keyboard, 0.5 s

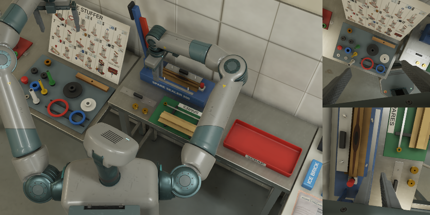R -39 1523 1126, 0 100 0, -50 0 -87, 20. L -417 1255 1167, 0 100 0, 100 0 1, 128. Base. Camera 2447, -1 85 53, 100 2 0

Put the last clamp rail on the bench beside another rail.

R> d85 f10 w36
